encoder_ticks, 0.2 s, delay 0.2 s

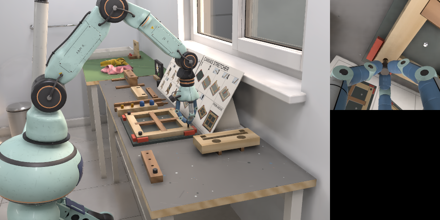R joints -4 26 98 -1 45 -86, 489 33 68, 1 0 -100, -2 100 0, 9, tips 0 -13 146, 11 7 145, -10 6 146. Torso joints 190. Base. Camera 74 -1296 585, 22 92 -32, 97 -25 -5
2004,2341,3162,2033,2563,1066,9,0,-13,146,11,7,145,-10,6,146,190,0,0,2048

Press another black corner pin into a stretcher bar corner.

2005,2361,3166,2033,2540,1065,23,0,13,130,-18,-13,121,20,-11,120,190,0,0,2048
